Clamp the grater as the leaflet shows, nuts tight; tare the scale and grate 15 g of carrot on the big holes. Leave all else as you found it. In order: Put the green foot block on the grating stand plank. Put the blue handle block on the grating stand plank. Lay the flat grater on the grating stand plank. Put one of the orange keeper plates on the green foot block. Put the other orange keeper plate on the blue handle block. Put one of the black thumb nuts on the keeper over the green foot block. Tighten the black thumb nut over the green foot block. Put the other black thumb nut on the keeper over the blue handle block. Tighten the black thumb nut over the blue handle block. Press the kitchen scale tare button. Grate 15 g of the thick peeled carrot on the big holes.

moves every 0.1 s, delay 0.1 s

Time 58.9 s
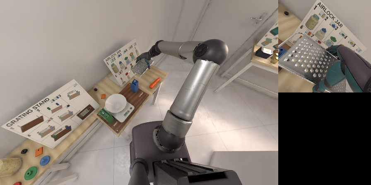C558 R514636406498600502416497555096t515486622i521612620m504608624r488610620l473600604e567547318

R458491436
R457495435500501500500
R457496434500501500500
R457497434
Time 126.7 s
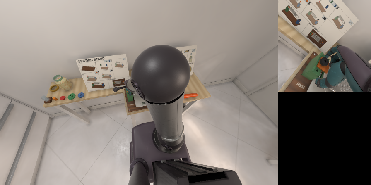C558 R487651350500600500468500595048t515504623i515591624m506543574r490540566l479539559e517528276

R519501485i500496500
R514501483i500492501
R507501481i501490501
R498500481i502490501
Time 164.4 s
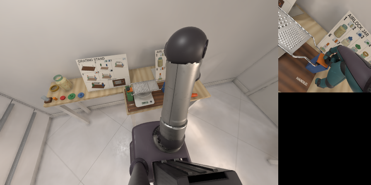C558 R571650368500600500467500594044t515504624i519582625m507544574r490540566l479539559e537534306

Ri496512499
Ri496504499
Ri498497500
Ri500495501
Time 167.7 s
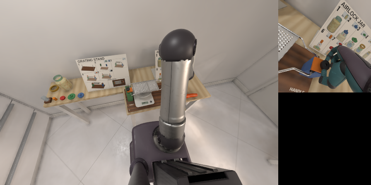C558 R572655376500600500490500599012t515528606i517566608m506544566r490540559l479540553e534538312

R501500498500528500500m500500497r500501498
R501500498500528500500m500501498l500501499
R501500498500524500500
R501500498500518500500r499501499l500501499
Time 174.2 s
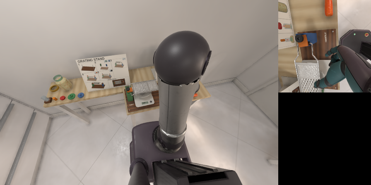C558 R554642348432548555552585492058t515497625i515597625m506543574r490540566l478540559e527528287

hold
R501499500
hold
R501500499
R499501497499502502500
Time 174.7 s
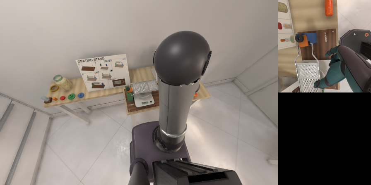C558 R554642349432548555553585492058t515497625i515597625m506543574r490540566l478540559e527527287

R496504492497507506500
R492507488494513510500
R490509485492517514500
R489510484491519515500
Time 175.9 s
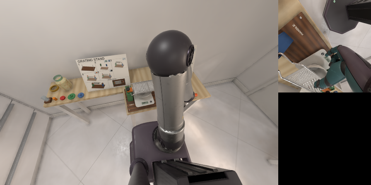C558 R546652339449541575501588453058t515497625i515597625m506543574r490540566l478540559e523532297

R491518496487519515500
R492519498487518514500
R494519500486518514500
R495519502486518514500
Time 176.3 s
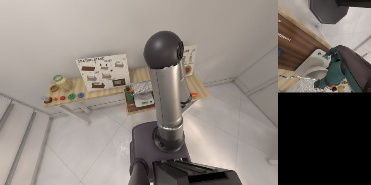C558 R544657338456544578481580444058t515497625i515597625m506543574r490540566l478540559e522535304

R496519504486518514500
R497518506486518514500
R498518507485518514500
R499517509485517513500e502522529
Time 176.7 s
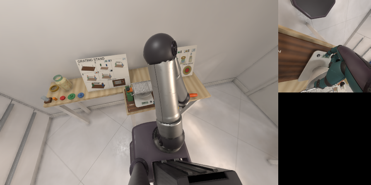C558 R543663340465551579458567438058t515497625i515597625m506543574r490540566l478540559e523541314

R499516510484517513500
R500516511484517513500
R500515512484517513500
R501515512484517513500
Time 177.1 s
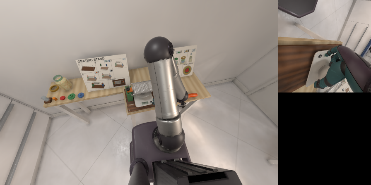C558 R543669343472559575439549438059t515497625i515597625m506543574r490540566l478540559e523548322

R501515513483516513500
R502514512484515512500
R502512510486513510500
R502509507490510508500
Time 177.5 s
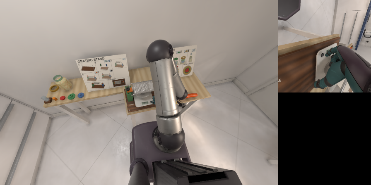C558 R543674347475569568423529443059t515497625i515597625m506543574r490540566l478540559e526554329

R501505504494506505500
hold
hold
hold
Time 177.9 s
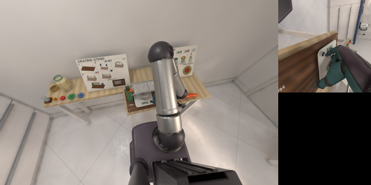C558 R543676348476572565418521447059t515497625i515597625m506543574r490540566l478540559e528557332

hold
R500502499
R501504499499499500500
R501506499e497508505
R501507499
R501507499500500500500
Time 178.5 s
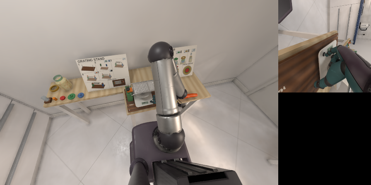C558 R543677348476573564418520446059t515497625i515597625m506543574r490540566l478540559e528559333

R500506499
hold
hold
R500500500
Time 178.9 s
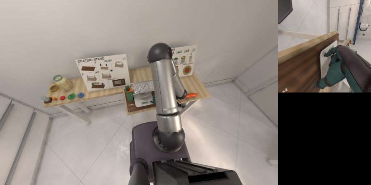C558 R543678348475573564418520446058t515497625i513596625m506543574r490540566l478540559e528560334

R500495500
R502484498i503501501
R504475496i503500501
R504476495
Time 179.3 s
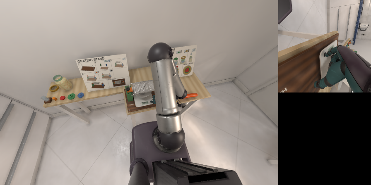C558 R543677348475573564418520446059t515497625i515597625m506543574r490540566l478540559e528559333

Ri499499500
hold
hold
hold
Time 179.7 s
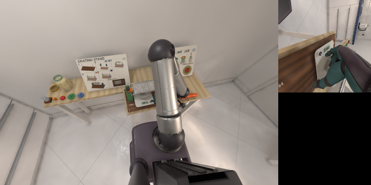C558 R544671347476573564418521446058t515497625i515596626m506543574r490540566l478540559e528553329

hold
Rt500499500i501502500m500500504r500500501
Rt500496499i503505499m499501520r500498512l501498505
Rt500494499i505507499m498529544r498512541l501500526
Rt500493499i505507499m498555544r497540553l497524546
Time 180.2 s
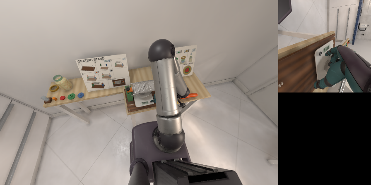C558 R544671347476573564418521446066t515493624i518602625m505547600r490538584l479536569e528553329

Rt500495499m499552526r497564538l492559537
Rm500535506r500547514l493562514
Rm500516500r501523500l496538496
Rm500507499r500512498l500514495
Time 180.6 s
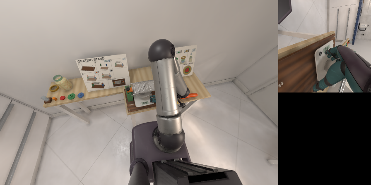C558 R544671347476573564418521446096t515488623i521604625m504602626r488598623l472597606e528553329

Rl500504498
Rr500505499
Rl500502499
hold
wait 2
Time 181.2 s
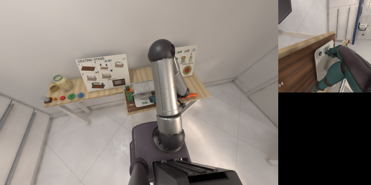C558 R544671347476573564418521446096t515488623i521604625m504606625r488607621l472605602e528553329

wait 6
R511496499498497499500t500506501i500497501m500496500r500496500l500498501
R522492498495493497500t500517501i500488500m500488500r500488500l500491505e502502503
R538487498491488496500i500489500m500488500r500488500e505504505
R548484497488484494500t500513500i500491499m500488500r500488500l501493503e507507508
R555482496487482493500i500490500m500488500r500488500l501490503e510510510
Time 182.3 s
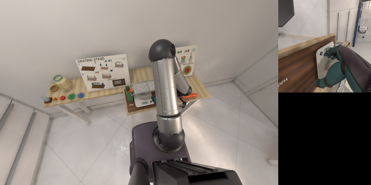C558 R549669347474576560422520441077t515503624i521593626m504596625r488596621l472597606e529554329

R558482496487481492500t500506500i500494500m500490500r500494500l500490502
R559482495487481491500i500495500m500495500r500495500l499495501
R559482496487480490500t500505500i500499500m500501500r500497500l499500499
R559482496487480489500t501511500i500495500m500499500l499502498
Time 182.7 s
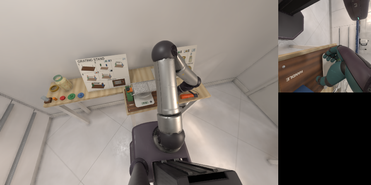C558 R568664345470586541439516422058t515511624i521584625m504584625r488585622l473582611e533558333

R558482496488480488500t500503500i500498500m500498500
R558483497489480487500t500497500m500498500
R557484498490480487500e508517512
R558488500491481487500t500496500e508520514
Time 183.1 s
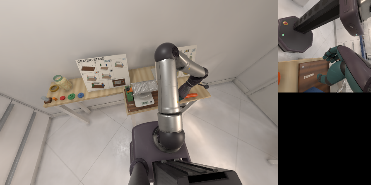C558 R586659343474594524459511410053t515514624i521582625m504583625r488584622l472584609e536562337

R558493503492481486500
R556501509492481486500
R554509514493480485500
R548519520494480485500
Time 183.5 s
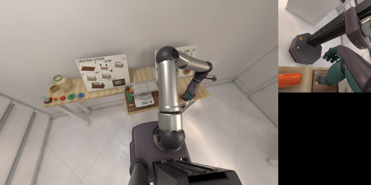C558 R602657344482598512477508403055t515512624i521582625m504583625r488583622l472585609e538567340

R541527525495480484500
R532536530496480484500
R523540532497481484500
R515538529498483486500
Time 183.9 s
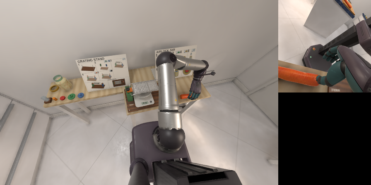C558 R616664350496600503499503400056t515512624i521582625m504583625r488583622l472585609e540578345

R509531523499486489500
R505520515500491493500
R502511508
hold
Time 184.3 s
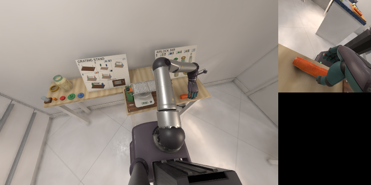C558 R621675359509600502516500401056t515512624i521582625m504583625r488583622l472585609e537589348

hold
hold
hold
R501505499t500501500r500496500l500497500
R502511499500500499500t500509500i500496500m500498500
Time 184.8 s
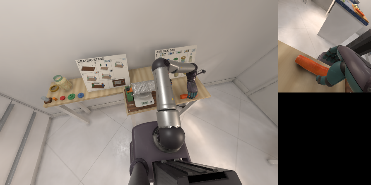C558 R621676359510599502517500401056t515512624i521582625m504583625r488583622l472585609e536589349

R502517500t500503500i500497500m500496500
R503519500t501511499i500494500
R502518500t500498500i500499500
R502516499i500501500
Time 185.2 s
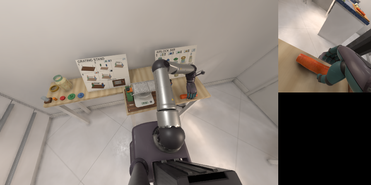C558 R622680360511599502517500401046t515518624i521578625m504579625r488580622l472582609e537592349

R501513499500499500500
R501510499
R501506500
R501503500500500500500
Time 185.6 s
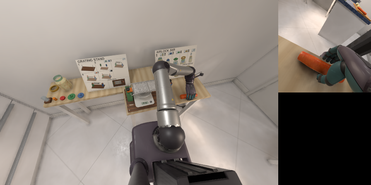C558 R622685359511599502517500402049t515515624i521579625m504579625r488580622l472582609e538594350

hold
R500500499t500505500i500495500m500495500r500495500l500494500
hold
Rt500505500i500495500m500495500r500495500l500494500
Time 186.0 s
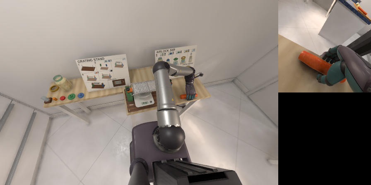C558 R622686360511599502517500402047t515516624i521578625m504577625r488578622l472580609e539595350

Rt500504500i500495500m500495500r500495500l500494500
Rt500504500i500495500m500495500r500495500l501494500
Rt500504500i500495500m500495500r500495500l501494500
Rt500499500i500495500m500495500r500501500l501500500
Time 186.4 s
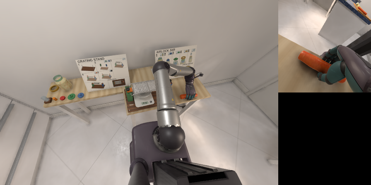C558 R622686360511599502517500402034t515521625i521570626m504570626r488571622l472571609e539595350

Rt500509498i500496499m500498499r500499500l500500501
Rt502527493i500489497m500495498r500497499l500499500
Rt504542484i499481494m500491496r500495499
Rt504543481i499477492m500488495r500494499l500497499
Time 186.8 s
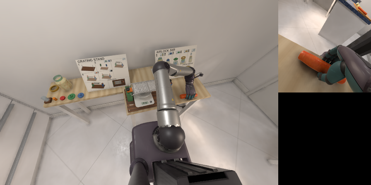C558 R622686360511599502517500402032t516522624i521569625m504569625r488571622l472571610e539595350

Rt504543481i499475491m501486495
Rt503542481i500474491m501486495r500494499
Rt502542481l501498500
Rr501494498
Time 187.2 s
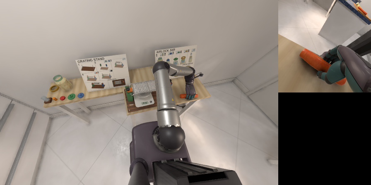C558 R622686360511599502517500402030t518524624i521569626m504568625r487569622l472568609e539595350

hold
hold
R500485499
R500472499500499501500
R500461500497496503500t500543481r500495499
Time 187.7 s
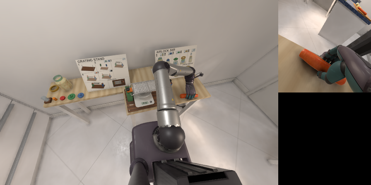C558 R622683360511599502517500402030t518524624i521569626m504568625r488569621l473568609e538593350

R501458500493492506500
R501462501489487509500
R502466501487484511500
R502470501486483512500
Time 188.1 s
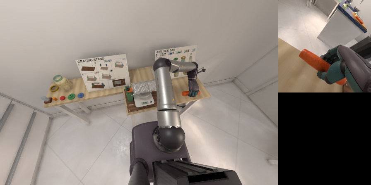C558 R622672360505600495526494404030t517524624i521569626m504568625r488569621l473568609e538589349

R502472501485483513500e506499499
R502473501485483513500e508500500
R502473502485483513500
R501473502484483514500t499543481
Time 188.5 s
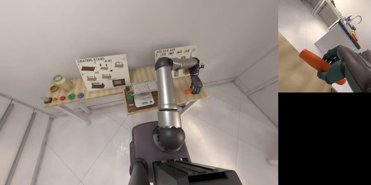C558 R623663360492597477547484413030t517524624i521569626m504568625r488569621l473568609e541587348

R501474502484483514500
R501474502484483514500
R501474501485483514500
R501474501485484514500
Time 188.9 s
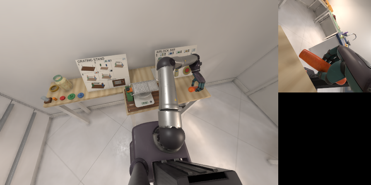C558 R623656360485591461563479425030t517524624i521569626m504568625r488569622l473569609e543587348

R500474502485484514500
R500475502484485515500
R500475502484485515500
R500475501484485515500
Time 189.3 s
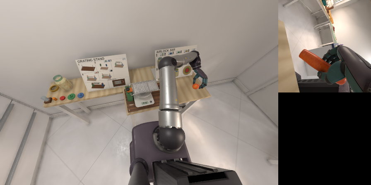C558 R623647360480580444577478441030t517524624i521569626m504568625r488569622l473569609e545586348

R500475501484485515500
R499475502484485515500
R497475501483485514500t498543481r501494498
R496475502483485514500
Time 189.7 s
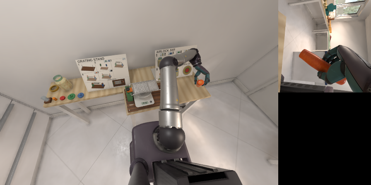C558 R623640360478566428589483457030t517524624i521569626m504568625r488569622l473569609e546586348

R494476501483485514500
R493476501482486515500
R492477501482486515500
R490477501482486514500
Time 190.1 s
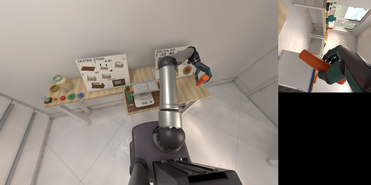C558 R621632360482548414596491475030t516524624i521569625m504568625r488569621l473569609e545585347

R488478501482486514500
R486479501482487514500
R484480501482487514500
R482482501481487514500
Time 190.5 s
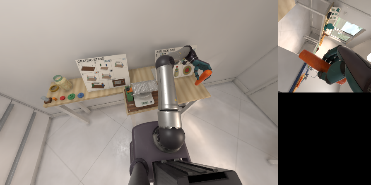C558 R617623360491526404600504491030t516524624i521569625m504568625r488569621l473569609e539582347

R480483501481487513500
R478485500480487513500
R477487500481487513500
R475489500480488513500
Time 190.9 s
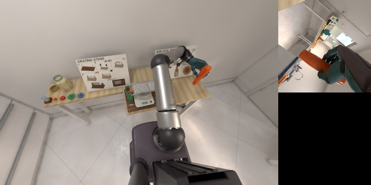C558 R612619361501508400599515502030t516524624i521569625m504568625r488569621l473569609e534580346

R474491500480488513500
R473492500480488512500
R473494500480488512500
R472495499479488511500
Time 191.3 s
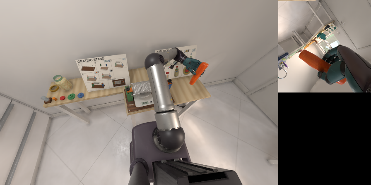C558 R605615361514487402595530510030t516524624i521569625m504568625r488569621l473569609e526578343

R472497499479488511500
R472498499479488511500
R473499499480488510500
R480500499485491508500
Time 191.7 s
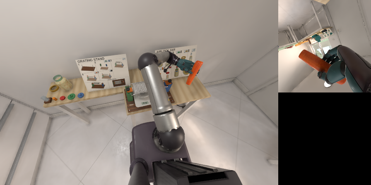C558 R597614362529469410589543514030t516524624i521569625m504568625r488569621l473569609e517575340

hold
hold
hold
hold
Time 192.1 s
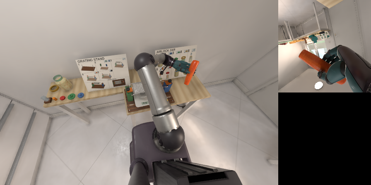C558 R593613362536461415586549514030t516524624i521569625m504568625r488569621l473569609e513573337

R492500498494497502500
R484500498487493505500
R476501498481490507500
R473500498479489508500
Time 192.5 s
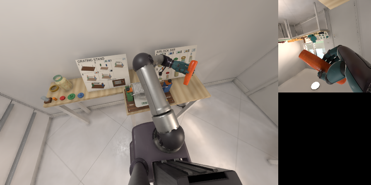C558 R591613362541456420584553514030t516524624i521569625m504568625r488569621l473569609e511573337

R472501498478488508500
R472501498478488507500
R473501497477488507500
R473501497477488507500
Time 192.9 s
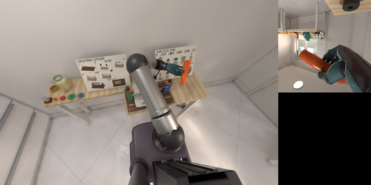C558 R582613362555442441577563510030t515524624i521569625m504568625r488569621l473569609e503570331

R473501497477488506500
R473500497477488505500
R473500497477488504500
R474500497477488503500
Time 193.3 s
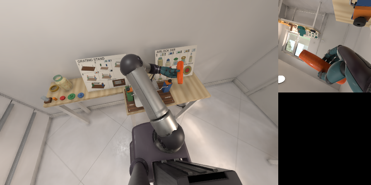C558 R573613363565433464572569503030t515524624i521569625m504568625r488569621l473569609e497566325

R474499496477488503500
R474499496477488503500
R474499496477488502500
R475499496477487501500
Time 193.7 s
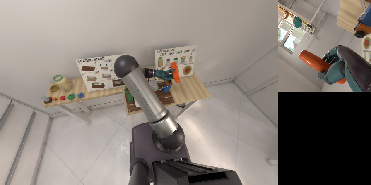C558 R565613363570430490570571495030t515524624i521569625m504568625r488569621l473569609e493563318

R475499497477487500500
R475499496477487499500
R475498496477487499500
R475498496477487498500
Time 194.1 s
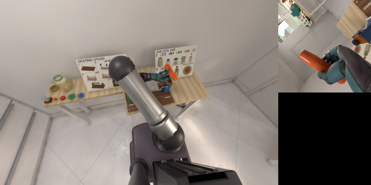C558 R558613363570430514572569488030t515524624i521569625m504568625r488570621l473569609e491560314

R476498497477487498500
R476499497478487497500
R476499497478486496500
R476499497479485495500
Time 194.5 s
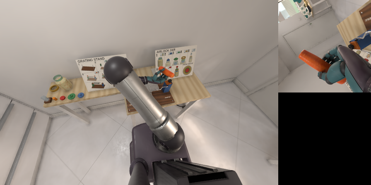C558 R550613364564435540575563482030t515524624i521568625m504568625r488570621l473570609e489556307

R477499497479485494500
R478499497479485494500
R477500497479485494500
R478501498479485494500
